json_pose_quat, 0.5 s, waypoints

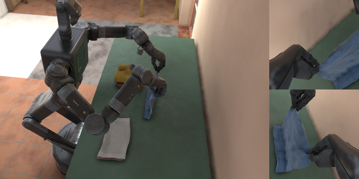R 530 -141 1010, 7 0 -100, 71 71 5, 0, tips 16 43 124, 22 55 127, 5 41 121, -13 47 121, -28 49 109. L 529 64 1011, 6 1 -100, -99 13 -6, 0, tips 15 -39 125, 22 -53 126, 3 -49 126, -12 -47 122, -28 -49 110. Base. Camera 513 -1055 1878, -8 73 -68, 99 13 2
{"right": {"position": [0.530, -0.141, 1.010], "rotation": [0.033, 0.383, 0.923, 0.014], "gripper": 0.000, "thumb": [0.016, 0.043, 0.124], "index": [0.022, 0.055, 0.127], "middle": [0.005, 0.041, 0.121], "ring": [-0.013, 0.047, 0.121], "little": [-0.028, 0.049, 0.109]}, "left": {"position": [0.529, 0.064, 1.011], "rotation": [0.026, -0.658, 0.753, -0.019], "gripper": 0.000, "thumb": [0.015, -0.039, 0.125], "index": [0.022, -0.053, 0.126], "middle": [0.003, -0.049, 0.126], "ring": [-0.012, -0.047, 0.122], "little": [-0.028, -0.049, 0.110]}, "base": [0.000, 0.000, 0.000]}

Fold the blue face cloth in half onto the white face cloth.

{"right": {"position": [0.581, -0.145, 0.960], "rotation": [0.037, 0.383, 0.923, 0.014], "thumb": [0.022, 0.087, 0.095], "index": [0.018, 0.025, 0.111], "middle": [0.005, 0.037, 0.119], "ring": [-0.013, 0.048, 0.122]}, "left": {"position": [0.580, 0.061, 0.961], "rotation": [0.055, -0.656, 0.751, -0.044], "thumb": [0.022, -0.085, 0.095], "index": [0.018, -0.024, 0.112], "middle": [0.005, -0.035, 0.117]}, "base": [-0.001, 0.000, 0.000]}
